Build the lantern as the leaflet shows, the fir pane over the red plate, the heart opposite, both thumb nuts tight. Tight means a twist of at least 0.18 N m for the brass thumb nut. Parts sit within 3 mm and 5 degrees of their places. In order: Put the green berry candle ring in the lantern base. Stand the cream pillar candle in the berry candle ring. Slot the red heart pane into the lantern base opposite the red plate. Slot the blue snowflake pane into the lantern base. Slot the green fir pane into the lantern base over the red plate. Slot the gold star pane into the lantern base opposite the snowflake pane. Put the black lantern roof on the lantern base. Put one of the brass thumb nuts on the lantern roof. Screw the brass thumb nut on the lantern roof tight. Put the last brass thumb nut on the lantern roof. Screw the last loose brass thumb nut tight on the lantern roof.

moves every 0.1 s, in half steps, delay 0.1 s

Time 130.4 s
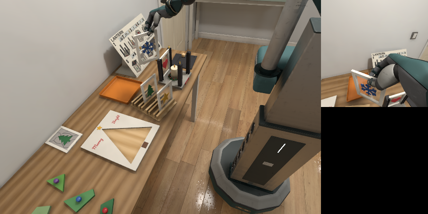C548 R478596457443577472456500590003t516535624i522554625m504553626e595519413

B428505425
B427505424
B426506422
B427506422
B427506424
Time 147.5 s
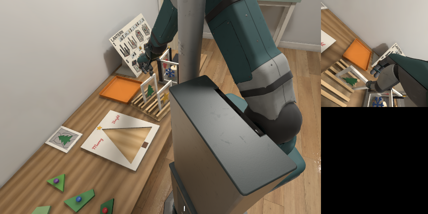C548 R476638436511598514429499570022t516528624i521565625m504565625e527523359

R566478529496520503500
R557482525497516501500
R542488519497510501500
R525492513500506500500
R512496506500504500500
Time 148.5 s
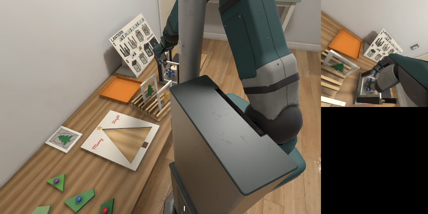C548 R491633443511599509440500580022t516528624i521565625m504565625e533521359

B508500525
R500500500 B514501542
R498500499 B519501555
B521501563
B522501566
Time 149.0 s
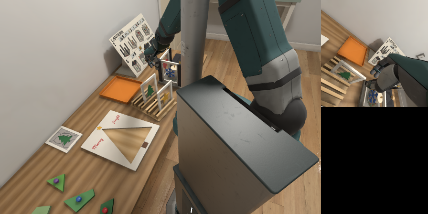C548 R476633436509599510428499570022t516528624i521565625m504565625e532521361

B521501564
B519501557
B515501545
B510500529
R500500500
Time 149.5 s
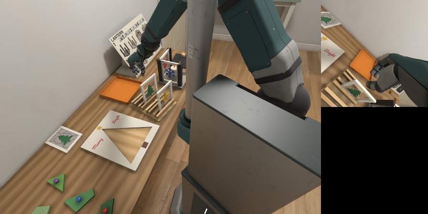C548 R461633426507599512416500555022t516528624i521565625m504565625e530521362

R502500501
hold
hold
R504502502
R514514512500504500500
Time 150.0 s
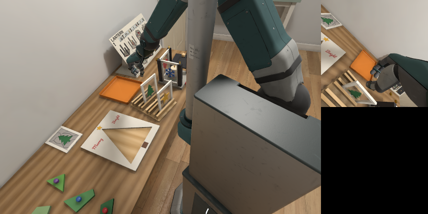C548 R461633426507599512416500555022t516528624i521565625m504565625e530521362

R525528522497510501500
R528532524497510501500
R526528520497508501500
R518518514500506500500
R511510510500504500500
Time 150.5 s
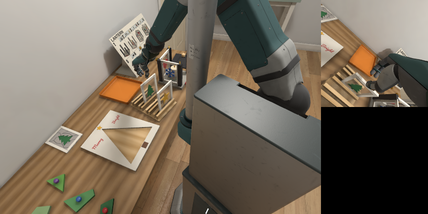C548 R467640431508599510421500561022t516528624i521565625m504565625e529524367

R506504505
hold
hold
hold
R501516498
R499530497
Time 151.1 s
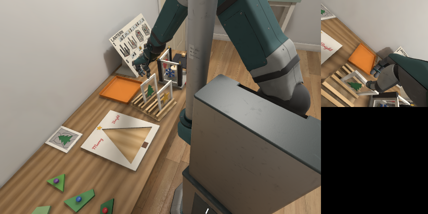C548 R468642431508599510421500562022t516528624i521565625m504565625e529524368

R499534497
R499530497
R501526498
R500524500
R500516500
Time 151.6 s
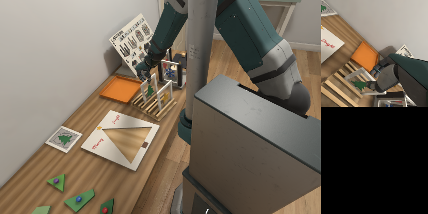C548 R468650431508599510421500562022t516528624i521565625m504565625e526529371

hold
hold
hold
Rt499506500i500495500m500495500
hold
Ri500495500m500495500
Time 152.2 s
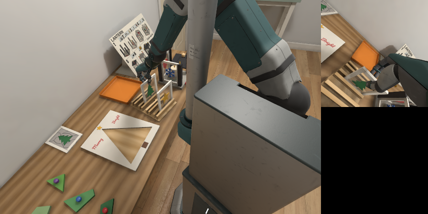C548 R468651431508599510421500562018t515531625i521563626m504563625e526529371

Rt500505500i500495500m500495500
Rt500505500i500495500m500495500
Ri500494500m500495500
Ri500494500m500495500
Rt501504499i499497499m500499499
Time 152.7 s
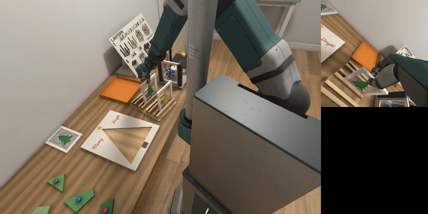C548 R468651431508599510421500562006t515536625i521556626m504556626e526529371

Rt501511496i499495497m500498498
Rt502517494i499492496m500497498
Rt502517494i499491496m500495498
Ri499489496
Rm500494497
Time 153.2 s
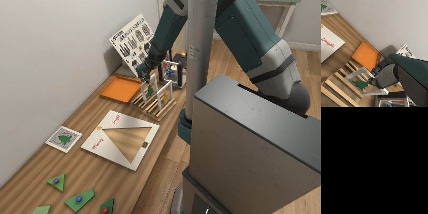C548 R468651431508599510421500562003t515538624i521556625m504556625e526529371

hold
hold
R500484500
R500466500
R500444500
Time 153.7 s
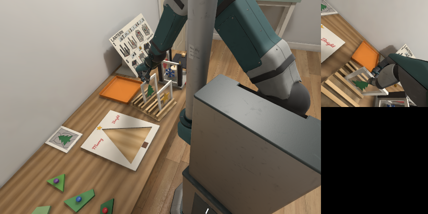C548 R467649431508599510421500562003t515538624i520556625m504556625e527527370

R501432498
R500452500
R502482501500500500500
hold
R500500500
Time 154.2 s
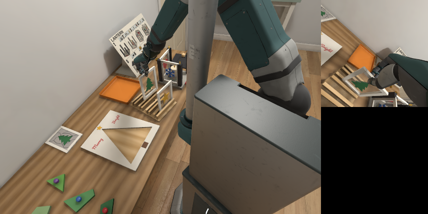C548 R468638431508599510421500562003t515538624i520556625m504556625e530522366

R501492498
R507458490t501516494
R514422482
R516404477
R516400477500498500500
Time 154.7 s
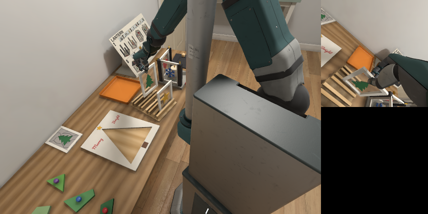C548 R469627429507599510421500561003t515538624i520556625m504556625e537515359

R514402478
R515404479
R515412481
R513426484
R508450488
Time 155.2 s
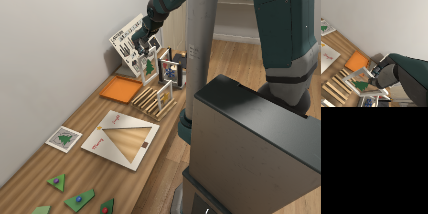C548 R473602423507599510421499561003t515538624i520556625m504556625e548507346

R505472494
R501486498
hold
hold
hold
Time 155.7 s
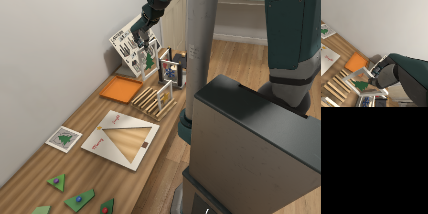C548 R474596422507599510421500561003t515538624i520556625m504556625e550506344

B502500501
B510500503
B520500507
Rt500515494 B531500511
B540501516
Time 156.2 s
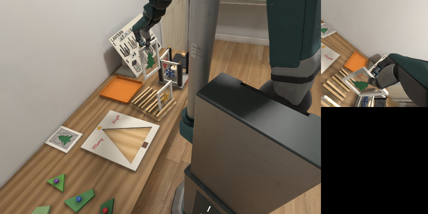C548 R479597426507599510420500560003t515538624i520556625m504556625e556506349

B548501518
B555501519
B561502519
R504500502500498500500 B565502521
B568502520
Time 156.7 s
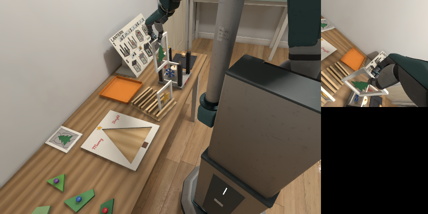C548 R493597442507599511416500554003t514538624i520555625m504556625e575506370

B568502520
B567502519
B564502518
R500498500500500500500 B560501516
B554501514
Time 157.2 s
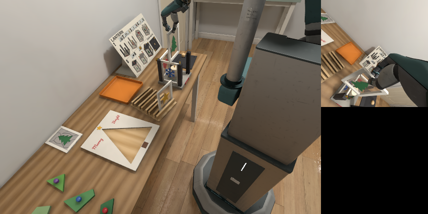C548 R507597460506599511412500548003t514538624i520555625m504556625e596506396

B546501513
B537501511
R497500496 B528501507
B518500504
hold
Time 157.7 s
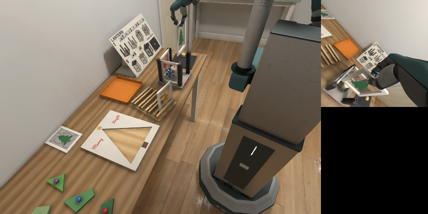C548 R516597472505599511410500544003t514538624i520555625m504556625e606506410

hold
hold
hold
hold
hold
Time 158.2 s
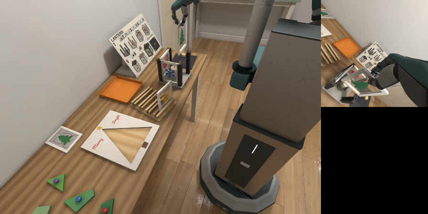C548 R517597473505599511410500544003t514538624i520555625m504556625e606506411

hold
hold
hold
R514516494501502503500
R526532489502504505500
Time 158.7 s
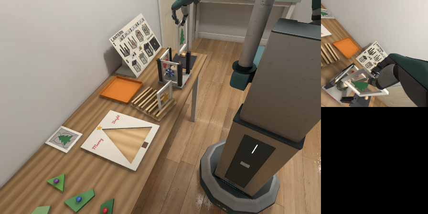C548 R517597473505599512410499544003t514538624i520555625m504556625e606506410

R523530490502504505500
R514518494503502504500
hold
R503502499
hold
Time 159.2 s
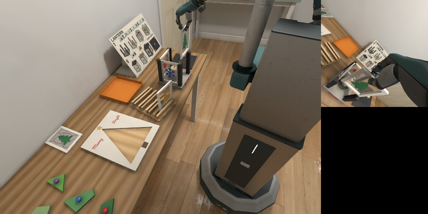C548 R521602471502599513411496546003t514538624i520555625m504556625e608505409

hold
R500508500499502502500
R499516502499504502500
R501520503
R502518501
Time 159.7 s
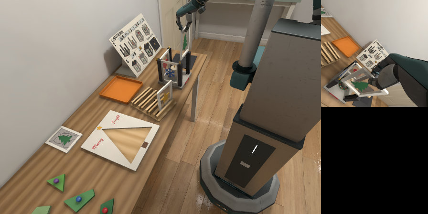C548 R521605471501599512412495547003t514538624i520555625m504556625e607506410

R501512498500500500500
hold
R500500500
hold
hold
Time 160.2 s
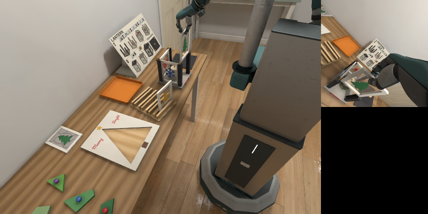C548 R521607471501599512412495547003t514538624i520555625m504556625e606506411

R500500500
R499502502
R499504502
R502506501
R503506499
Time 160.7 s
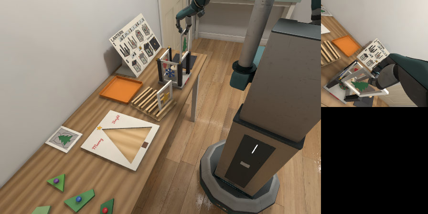C548 R521608471501599512412495547003t514538624i520555625m504556625e605506411

R501506498
R500506500
R500506500
hold
hold
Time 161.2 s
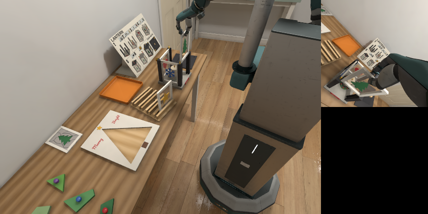C548 R521610471502599512412496547003t514538624i520555625m504556625e605507412

hold
R500510500
R500520500
R498524499
R499526497t502515495m500495498
R499536497
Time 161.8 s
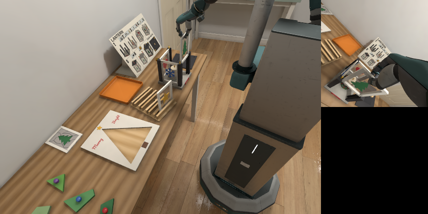C548 R520614471501599512412495547003t514538624i520555625m504556625e602508414

R499546497502500501500
R498554499
R500556500
R500560500500500500500
R500564500
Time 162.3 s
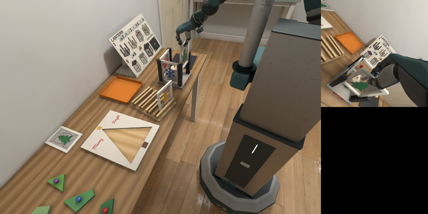C548 R520627471501599512412495547003t514538624i520555625m503556625e594512419

R500566500
R501564498
R501556498
R500548500
R500536500
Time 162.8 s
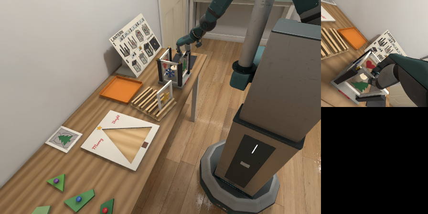C548 R520644471501599512412495547003t514538624i520555625m503556625e585520426

R500524500
R501510498
hold
hold
R500500500
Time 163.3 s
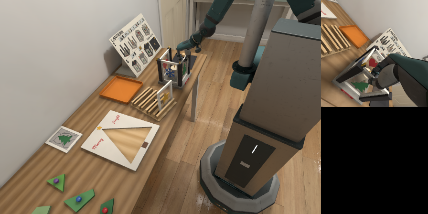C548 R520648471501599512412495547003t514538624i520555625m503556625e583521427

Rt501511496i500492497m501496498
Rt500504499i500497499m500499499
Rt500499500i500501500m500501500
Rt500497500i500503500m499503500
Rt500495500i500505500m500505500
Rt501491500i500510500m500509500
Rt501493500i500508500m501507500
Rt501496500i500504500
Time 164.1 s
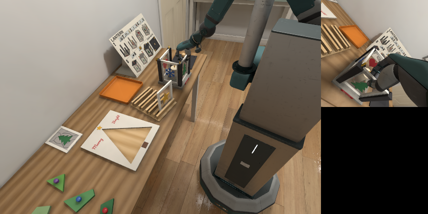C548 R520648471501599512412495547021t515529624i521565626m504565625e583521427

hold
hold
Rm500499500
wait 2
R500476500
R503454499
R509448496497506505500
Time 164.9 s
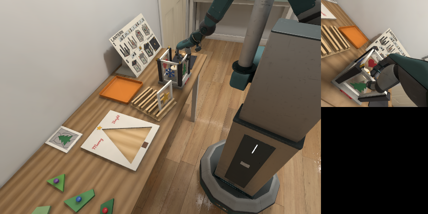C548 R520644471501599512412495547022t515528624i521565625m504565625e586519425

R513456493493514510500
R517472493488522514500
R522486491485526517500
R525492490485528519500
R526492489485528519500
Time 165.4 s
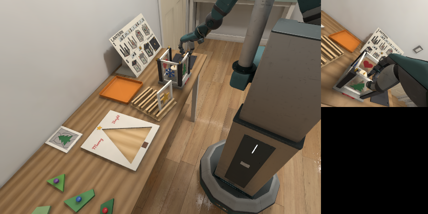C548 R525637468489599503424489565022t515528624i521565625m504565625e593514422

R526492489485528519500
R526492489485528519500
R526494489484526519500
R526494489485526519500
R526494489485526519500
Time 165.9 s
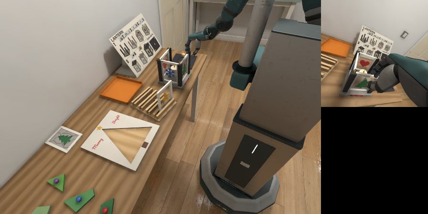C548 R531634464470595495446488583022t515528624i521565625m504565625e597511419

R526494489485526519500
R523494490486522518500
R519496490487518516500
R513498493492514512500
R508498497495508506500
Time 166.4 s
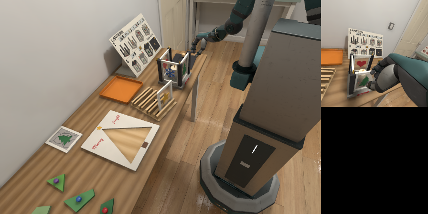C548 R536633462455589491464491593022t515528624i521565625m504565625e600510418

hold
hold
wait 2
B502500506
B506500517
B511500530
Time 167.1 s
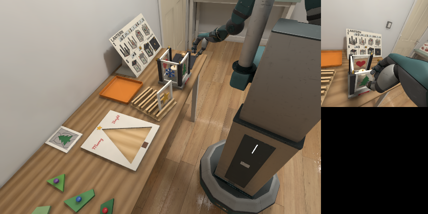C548 R535633461454588490465492593022t515528624i521565625m504565625e600510419

R500500500 B515501542
B518501553
B522501561
R501500498 B525502567
B526502574
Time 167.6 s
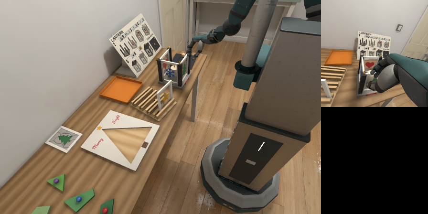C548 R528633453456588482448492585022t515528624i521565625m504565625e599510423

B527502576
B528502578
R498500499 B528502578
B527502575
B526502570
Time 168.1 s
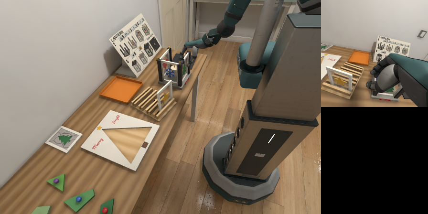C548 R519633437463588470426492567022t515528624i521565625m504565625e595510429

B523502564
B520501556
B517501545
R500500500 B513501535
B509501524
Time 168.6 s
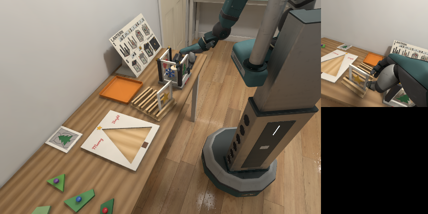C548 R515633424471588463414492550022t515528624i521565625m504565625e592510433

R502498501 B504500511
R502498501
hold
hold
R472512497492506503500
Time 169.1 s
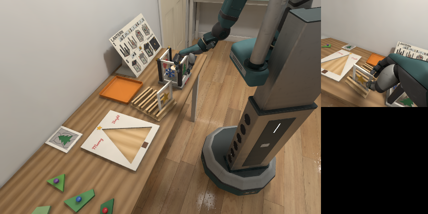C548 R515633423472588462412492547022t515528624i521565625m504565625e592510433

R446524495485514503500
R434528493480516503500
R436526494479516505500
R445524497482514504500
R454520497487512504500
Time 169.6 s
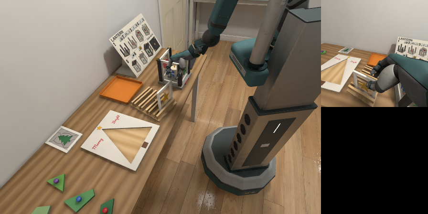C548 R500638421464581453419497558022t515528624i521565625m504565625e577518432

R467514499489508503500
R480508499
R493502501497502501500
hold
hold
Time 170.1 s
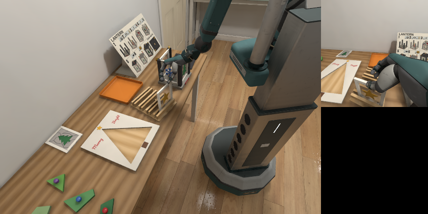C548 R494641420461577450422500562022t515528624i521565625m504565625e572521432

hold
R502516501
R502530501502500501500
R499534502
R500530500
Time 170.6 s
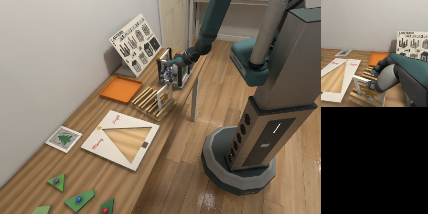C548 R494646420460577450422500562022t515528624i521565625m504565625e568525432

R502528501500500500500
R502524501
R500516500
hold
hold
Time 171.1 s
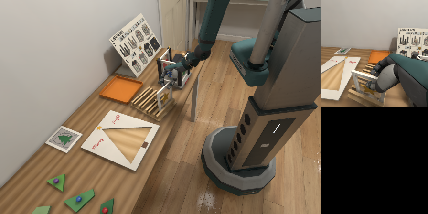C548 R494651420461577450421500562022t515528624i521565625m504565625e565529432

hold
Rt500505500i500495500m500495500
hold
Rt500505500i500494500m500495500
Rt500504500i500494500m500495500
Rt500504500i500494500m500495500
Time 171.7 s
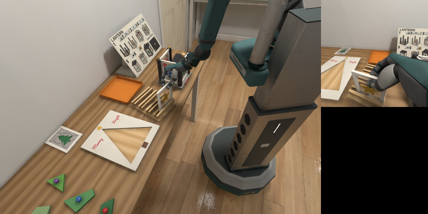C548 R494651420460577450421500562012t515533624i521560626m504560625e565529432

Rt500504500i500494500m500495500
Rt500505500i500494500m500495500
Rt500500499i500499500m500495500
Rt500505498i500496498m500499499
Rt501512496i500492496m500498498
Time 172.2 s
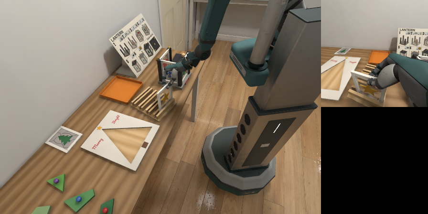C548 R494651420460577450422500562005t515534625i521554626m504554626e565529432

Rt502518494i499490495m500497497
Ri499490496
Ri499489496m500495498
R500492500
R500478500m501495498
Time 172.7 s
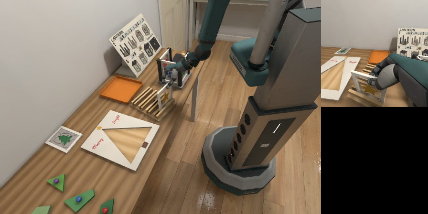C548 R494651420461577450422500562003t515537624i521554626m504555625e565528432

R502456501
R502434501
R500440500
R501468498
hold
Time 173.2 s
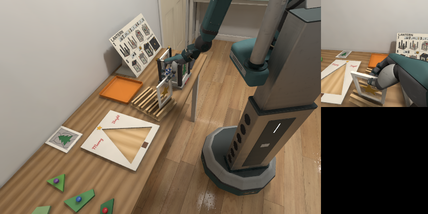C548 R494638421460577450422500562003t515536624i521554626m504554625e574520432

hold
hold
R484458505499502502500
R466418509
R461398511498504499500
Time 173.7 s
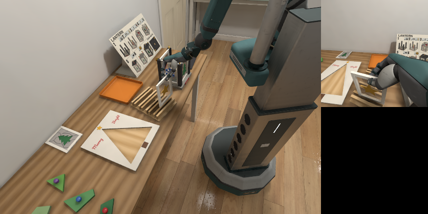C548 R491633421459577450422499563003t515536624i521554626m504554625e580516433

R461400511498504499500
R460400513497504501500
R460404513499504502500
R464412513499504502500
R471428512
